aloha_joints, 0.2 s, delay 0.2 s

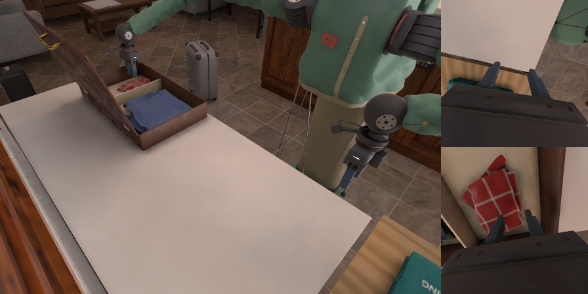R joints 54 93 -73 86 94 -68 -9, 566 -882 64, 5 1 -100, 3 -100 0, 43. L joints 113 67 -120 136 85 -75 -23, 550 295 190, 7 0 -100, -100 1 -7, 59. Torso joints 685. Base. Camera 1146 394 736, -52 -53 -67, -72 69 1
[1.969, 1.174, -2.101, 2.369, 1.490, -1.316, -0.405, 0.53, 0.941, 1.618, -1.274, 1.496, 1.637, -1.182, -0.158, 0.39, 0.685, 0.000, 0.000, 0.000]

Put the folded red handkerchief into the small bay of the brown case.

[1.969, 1.173, -2.101, 2.369, 1.490, -1.316, -0.404, 0.53, 0.923, 1.582, -1.281, 1.445, 1.660, -1.204, -0.201, 0.39, 0.685, 0.000, 0.000, 0.000]
